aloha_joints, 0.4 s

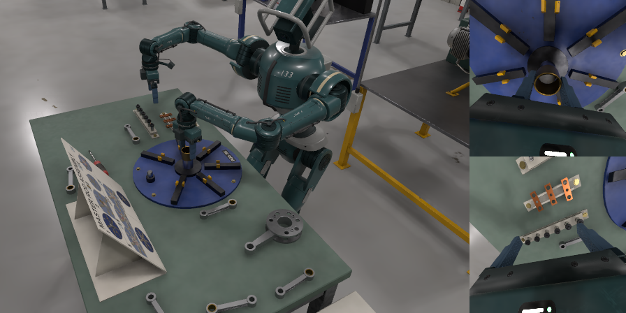R joints 114 79 -108 103 -85 94 -136, 408 -430 142, 0 0 -100, 36 93 0, 110. L joints 82 1 -79 71 78 -98 73, 488 -54 86, 1 1 -100, -9 100 0, 46. Torso joints 406. Base. Camera 1131 926 955, -53 -59 -60, -77 64 4
[1.426, 0.016, -1.378, 1.232, 1.361, -1.702, 1.274, 0.42, 1.986, 1.375, -1.887, 1.791, -1.476, 1.642, -2.370, 1.00, 0.406, 0.000, 0.000, 0.000]

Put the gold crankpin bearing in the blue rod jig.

[1.408, 0.016, -1.387, 1.231, 1.348, -1.686, 1.272, 0.33, 1.986, 1.375, -1.887, 1.791, -1.476, 1.643, -2.370, 1.00, 0.406, 0.000, 0.000, 0.000]
